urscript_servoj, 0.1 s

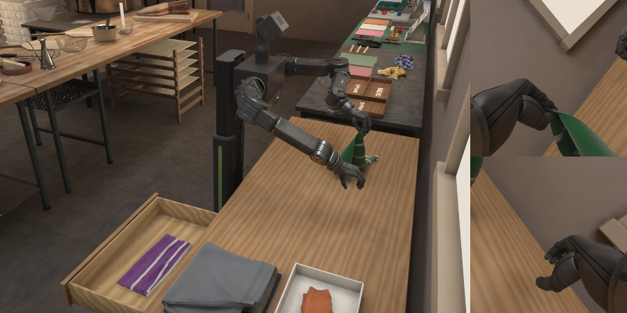R joints 123 67 -149 86 -38 17 136, 585 -414 965, 23 8 -97, 90 36 24, 34, tips 12 16 105, 17 63 105, 3 63 105, -11 64 102, -23 66 91. L joints 96 6 -99 94 30 -66 88, 578 -142 1061, 44 -16 -88, -83 30 -47, 0, tips 13 -31 103, 18 -39 104, 4 -35 104, -10 -39 103, -24 -40 91. Torso joints 724. Base. Camera 690 -1809 1836, -34 80 -49, 92 40 1
servoj([2.1550, 1.1747, -2.6036, 1.5057, -0.6580, 0.2899, 2.3717]) # right
rq_move(146) # right
set_thumb([0.012, 0.016, 0.105]) # right
set_index([0.017, 0.063, 0.105]) # right
set_middle([0.003, 0.063, 0.105]) # right
set_ring([-0.011, 0.064, 0.102]) # right
set_little([-0.023, 0.066, 0.091]) # right
servoj([1.6825, 0.1069, -1.7241, 1.6398, 0.5150, -1.1460, 1.5325]) # left
rq_move(255) # left
set_thumb([0.013, -0.031, 0.103]) # left
set_index([0.018, -0.039, 0.104]) # left
set_middle([0.004, -0.035, 0.104]) # left
set_ring([-0.010, -0.039, 0.103]) # left
set_little([-0.024, -0.040, 0.091]) # left
set_torso([0.724])
set_base([0.000, 0.000, 0.0000])

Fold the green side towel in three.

servoj([2.1384, 1.1799, -2.5885, 1.4946, -0.6482, 0.2974, 2.3567]) # right
rq_move(145) # right
servoj([1.6809, 0.0960, -1.7250, 1.6266, 0.5171, -1.1435, 1.5293]) # left
set_thumb([0.016, -0.057, 0.090]) # left
set_index([0.015, -0.022, 0.095]) # left
set_middle([0.004, -0.029, 0.100]) # left
set_ring([-0.010, -0.038, 0.103]) # left
set_little([-0.023, -0.039, 0.091]) # left
set_base([0.000, 0.000, 0.0001])
